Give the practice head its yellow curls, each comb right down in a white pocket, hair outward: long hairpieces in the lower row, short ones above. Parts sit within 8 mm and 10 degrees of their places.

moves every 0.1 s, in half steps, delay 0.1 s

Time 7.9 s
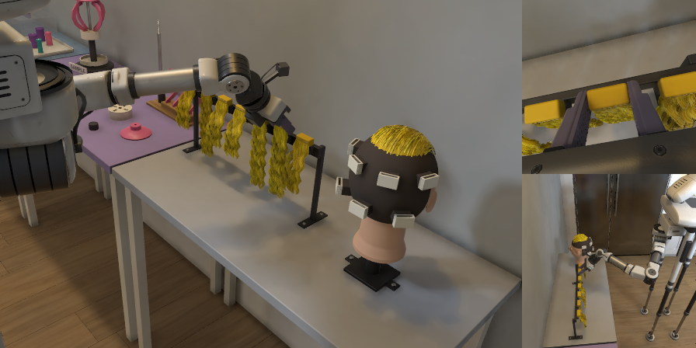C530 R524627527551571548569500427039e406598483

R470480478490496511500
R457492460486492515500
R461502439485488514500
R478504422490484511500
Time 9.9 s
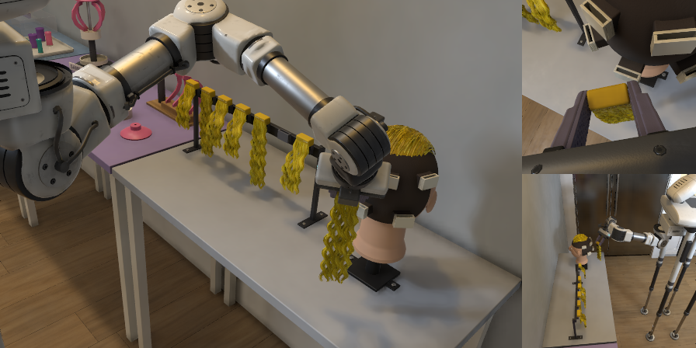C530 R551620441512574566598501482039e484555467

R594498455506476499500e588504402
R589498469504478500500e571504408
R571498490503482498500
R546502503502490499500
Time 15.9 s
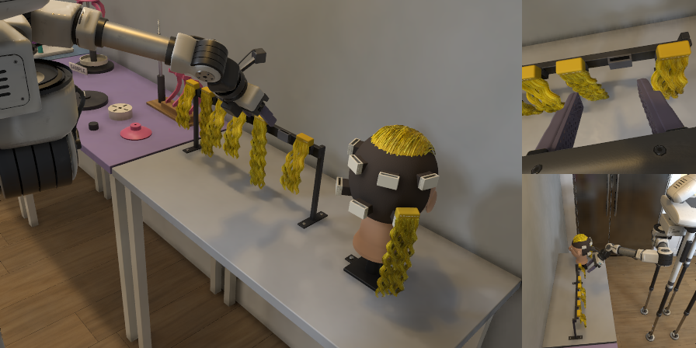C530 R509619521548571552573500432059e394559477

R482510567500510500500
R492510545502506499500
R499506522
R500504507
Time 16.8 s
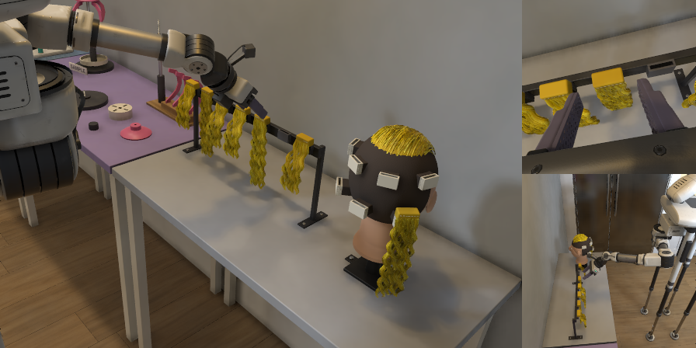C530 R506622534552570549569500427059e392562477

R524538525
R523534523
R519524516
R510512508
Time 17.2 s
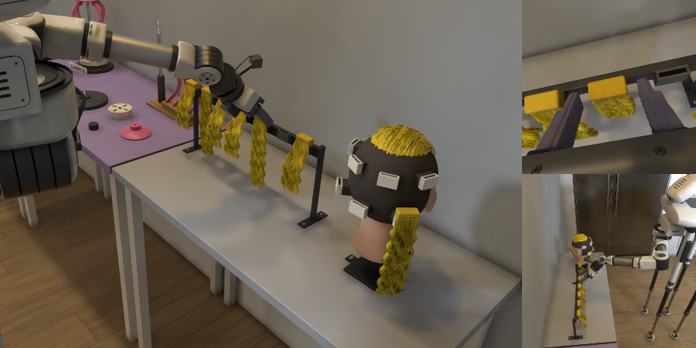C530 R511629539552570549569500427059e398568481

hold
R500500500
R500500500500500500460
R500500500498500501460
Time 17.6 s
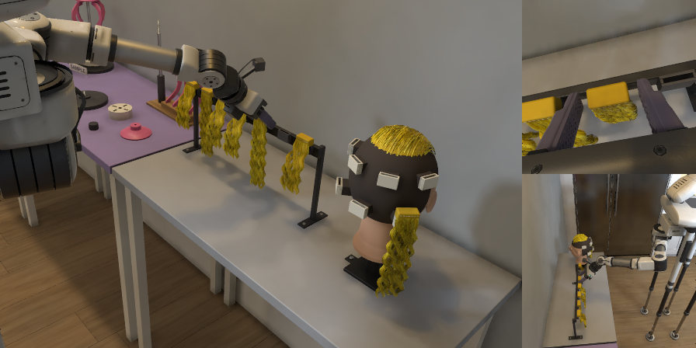C530 R511630540552570549569500427059e398569481

R500500500498500501460
hold
R500500500500500500460
R500500500502500499490
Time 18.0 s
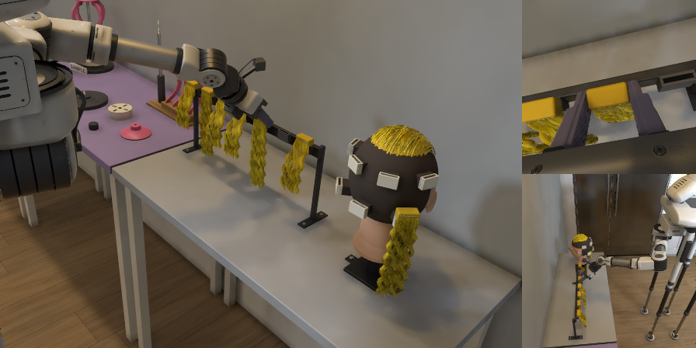C530 R511631540551571548569500427040e398568481

R500500500502500499490
R500500500500500500490
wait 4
R500486500
R499470498
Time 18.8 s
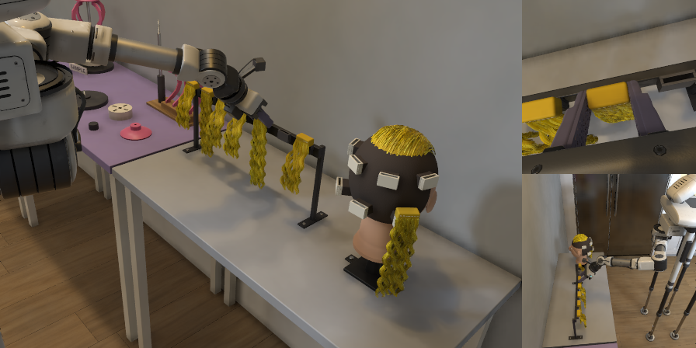C530 R511631540551571548569500427040e398568481

R500460496e499468494
R501464486
R502474464498502504500
R502488438496502505500
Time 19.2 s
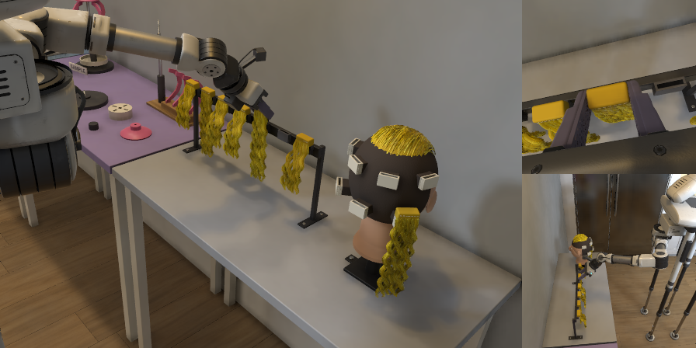C530 R511623538551571548568500427040e398562480

R508494413496502505500
R515496397496500505500
R524496392496500505500
R531494393e525480503
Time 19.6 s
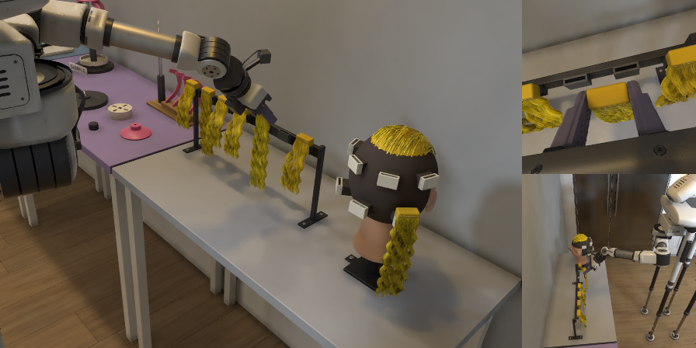C530 R514622519549574546568501427040e398558479

R538494393e540484508
R542496395e548490513
R546496398501500497500e556494515
R546498398
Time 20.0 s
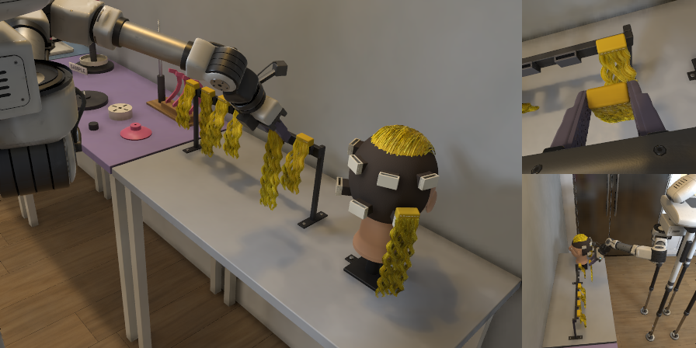C530 R521621500549575545568500427040e404556480

R546498398502500499500
R547496397502500499500
R548496398
R548498398501500497500e603494503
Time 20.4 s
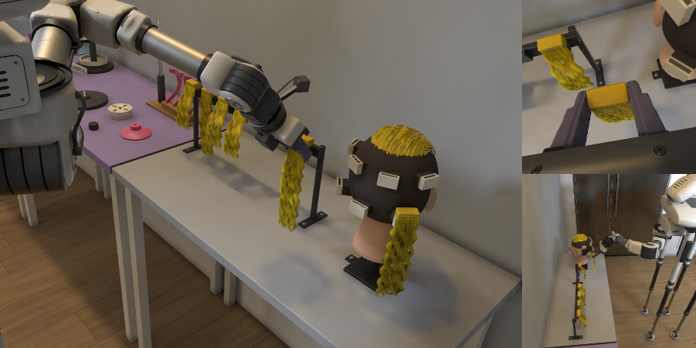C530 R531620479550573546568500427040e420556484

R551498399502500496500e610492496
R552498401e615496489
R553504410502500499500e613504483
R552506424502500499500e604506479
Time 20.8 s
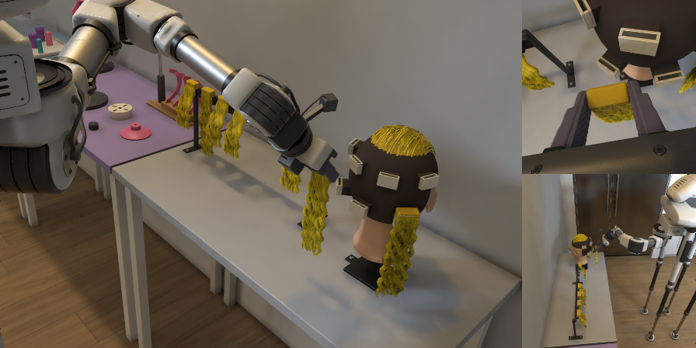C530 R543619455551572547568500427040e448555483

R544508450501500497500
R535508472
R519506489
hold
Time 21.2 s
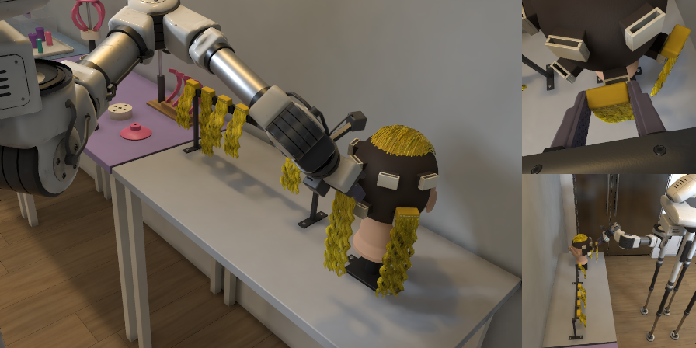C530 R551621446552571548568500427040e459556481

hold
hold
R510502508
R521506515
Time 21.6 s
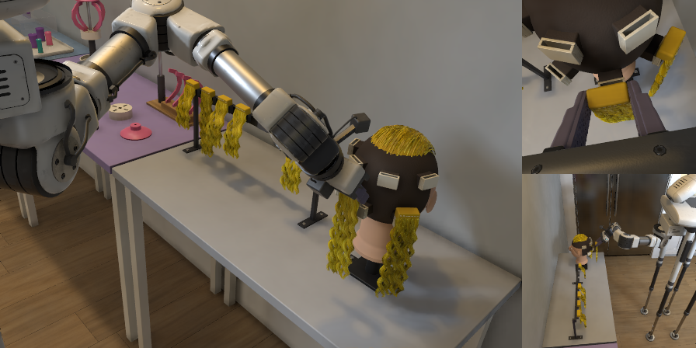C530 R552621446552571548568500427040e460557480

R521508515
R513506511
R507506503
R503508501
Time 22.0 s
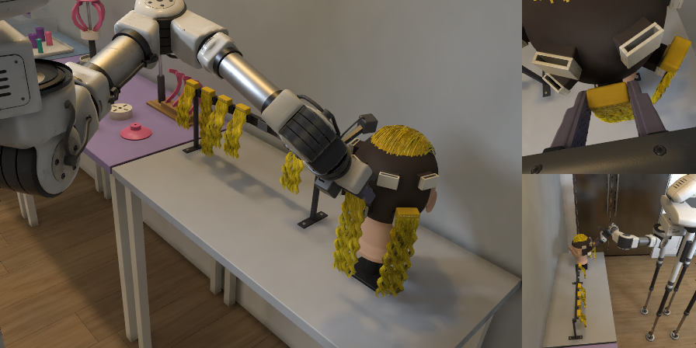C530 R556623449552571548568500427040e461558480

R500512500
R500514500
R500518500
R500520500
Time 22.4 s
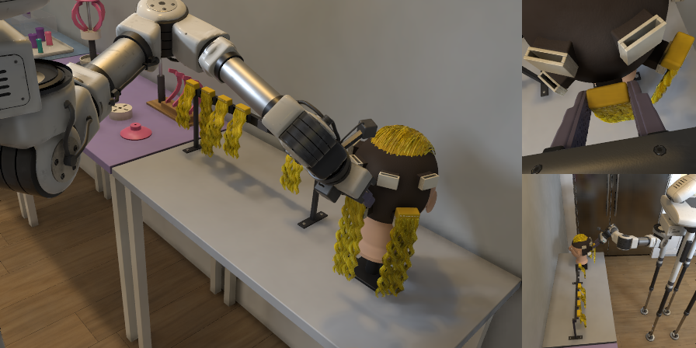C530 R556625449552571548568500427040e462560481

R500518500
R500514500
hold
hold
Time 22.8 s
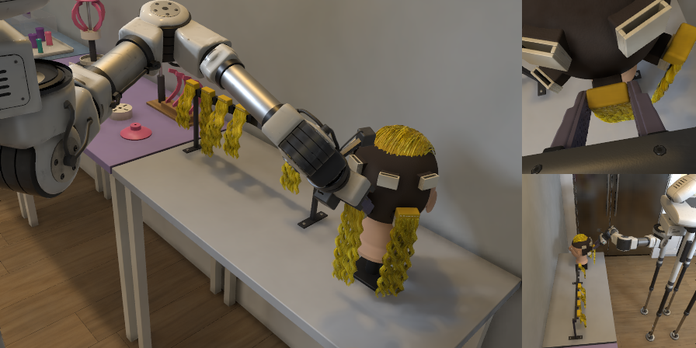C530 R556629449552571548568500427040e463562481

R499502498
hold
R499502498500500500520
hold
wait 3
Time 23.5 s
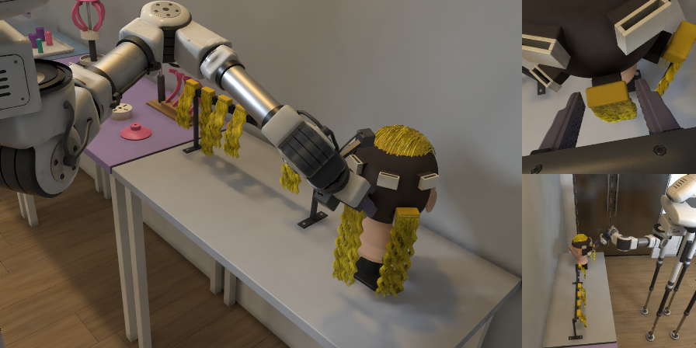C530 R556629449552571548568500427059e463562481

hold
R491488494
R479474489
R466462497e471468501
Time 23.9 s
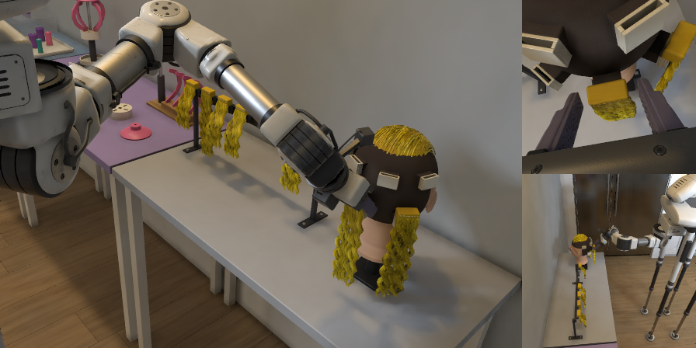C530 R555627448552571548568500427060e463562481

R453458515
R441462545
R430468570
R429478587503502501500
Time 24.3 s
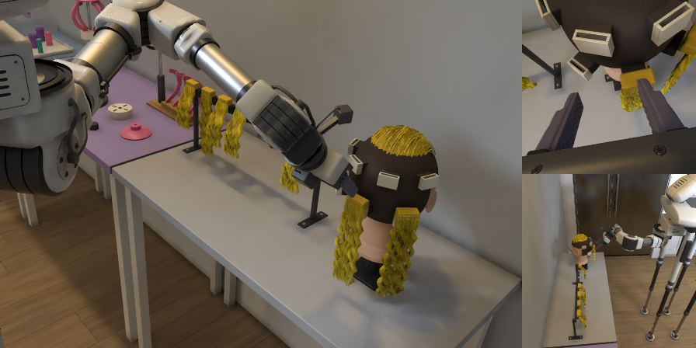C530 R542619455552571548568500427060e444555484

R433488594e368490505
R436496599500500500500e373496495
R436500599e376500488
R436500599e384504482
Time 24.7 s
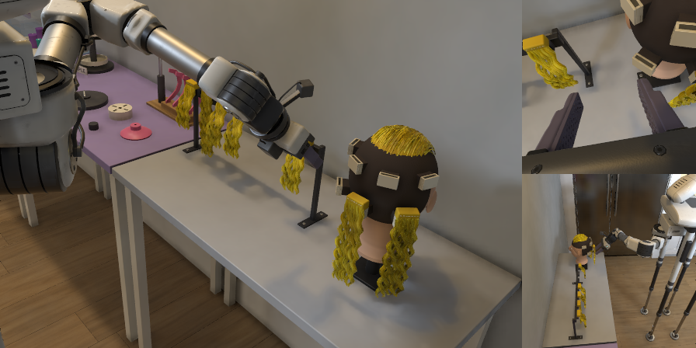C530 R530617473552571548568500427060e424553484

R439502600e395506477
R439502600e404506472
R439502600e413502468
R438502598
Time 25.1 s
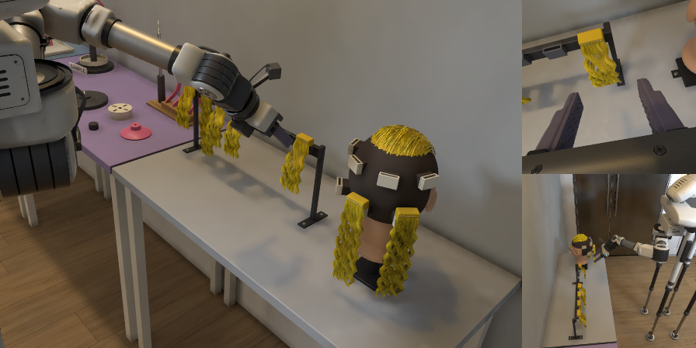C530 R516617493552571548568500426060e401554479

R438502598
R439502600e447500471
R439502600e457492472
R439502600
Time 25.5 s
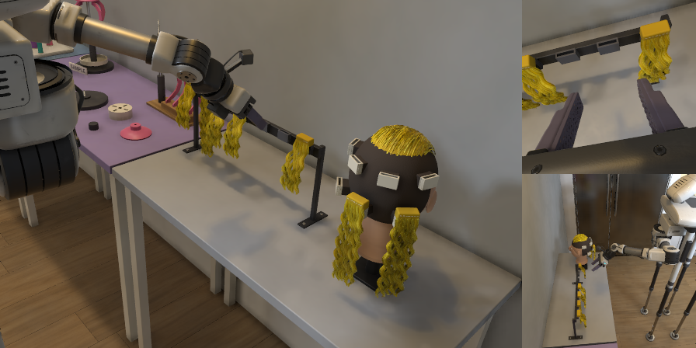C530 R503618514552571548568500427060e387555472

R438504598
R438504598
R441502599
R441502599
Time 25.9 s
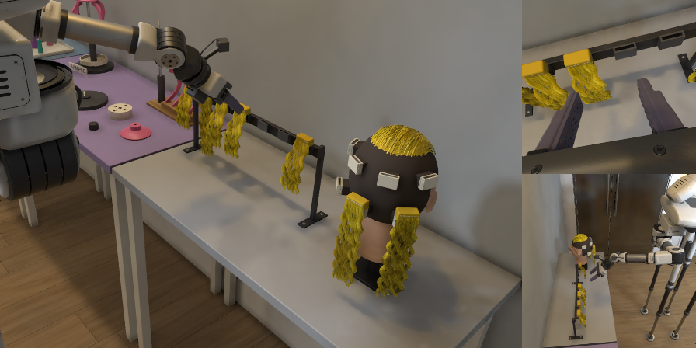C530 R490618534552570548568500427060e381555468

R439504600
R439504600
R441506599
R448506595
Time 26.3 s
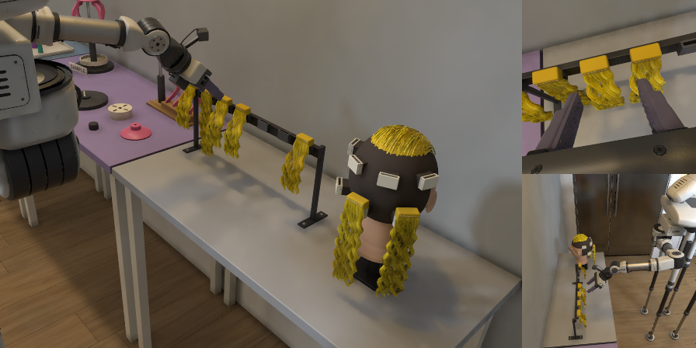C530 R477619555552571548568500427060e379561468

R454508586
R469510568
R483510545
R495506522
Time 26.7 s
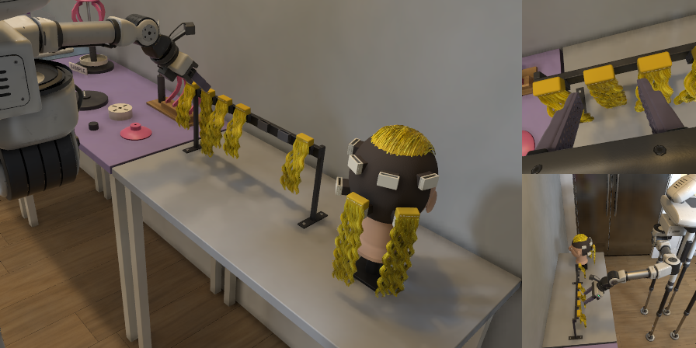C530 R468621572552570548568500427060e381571472

R500504507
hold
hold
R506506506
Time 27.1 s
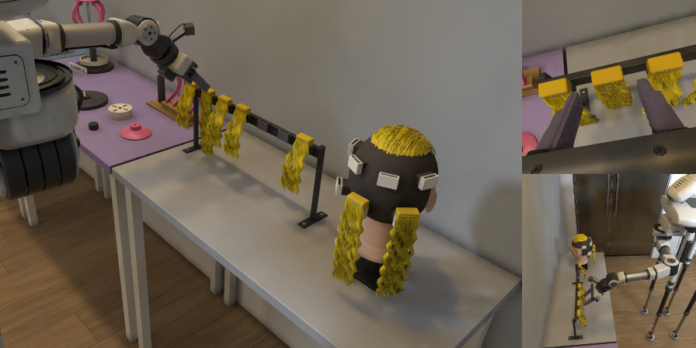C530 R468622573552570549568500427060e382573473

R512516516500498500500
R521530523
R527536526
R525534522
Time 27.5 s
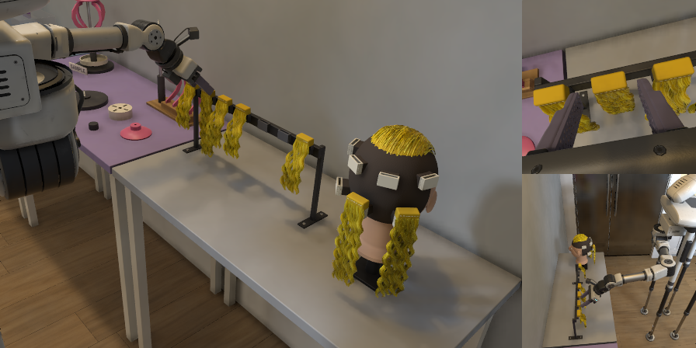C530 R471626577551571549569500427060e386575476

R518524517
R508512509
R502504503
hold
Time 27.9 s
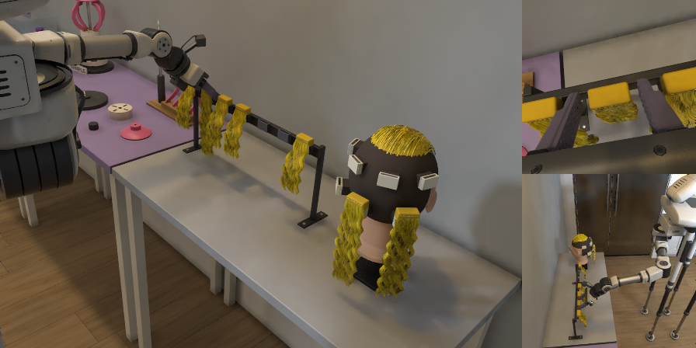C530 R474630580551570549569500427060e391578479

R500500500500500500460
R500500500500500500460
R500500500500500500460
hold
R500500500500500500460
R500500500500500500490
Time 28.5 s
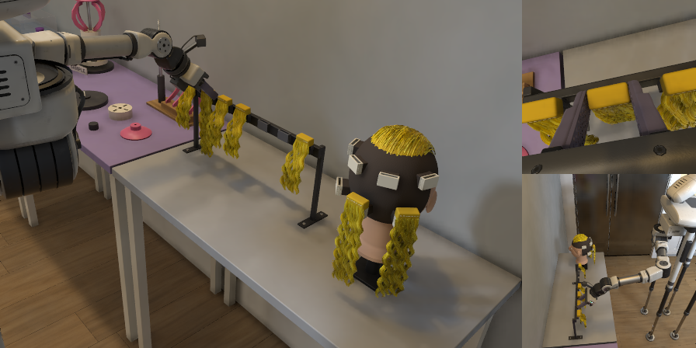C530 R474630580551570549569500427040e391578479

R500500500500500500490
R500500500500500500490
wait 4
R500484500
R500470500
R495462496498500501500
R489466490496502505500
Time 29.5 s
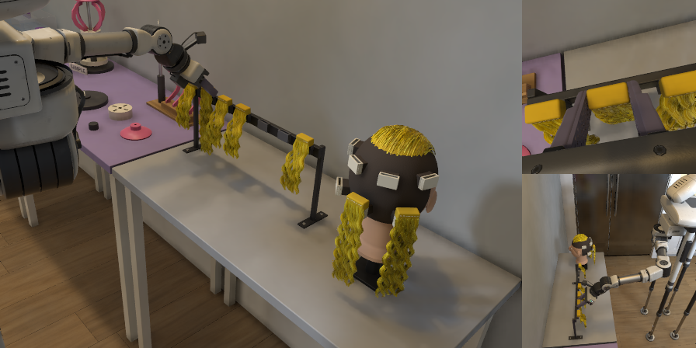C530 R474627580551571549569500427039e391577479

R478478476494508509500
R467492457488514512500
R464502437486518515500
R477504423487522517500
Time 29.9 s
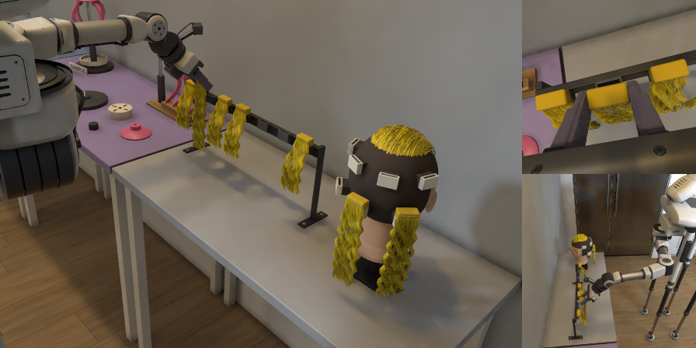C530 R470623575550576543565500424039e387573477

R503502412491524512500
R530500407494524506500
R552498405498522501500
R565496407501520497500
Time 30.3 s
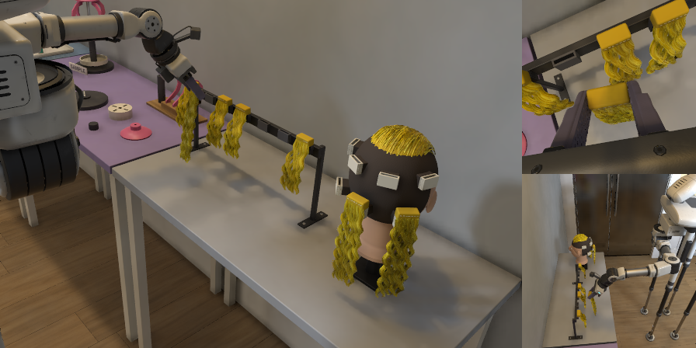C530 R470623557549582530552500415039e381569472

R571496408502520496500
R571496408501520495500
R571498408501520495500
R571498408501522495500
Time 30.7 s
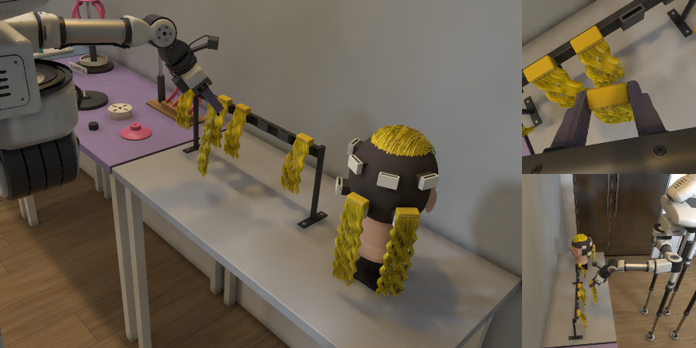C530 R484622538554581524539500408039e380567471

R572496410501522495500
R572496410501520495500
R572498410501520495500
R573498409501520495500
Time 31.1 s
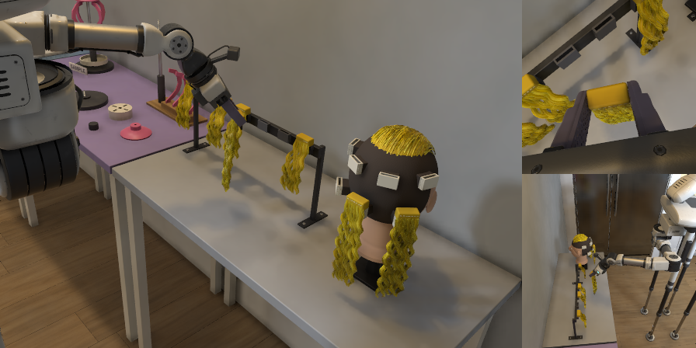C530 R499622519560578516526500403039e382566472

R573496412500520493500
R573496412500520493500e540492520
R573498412499520494500
R572498410500520496500
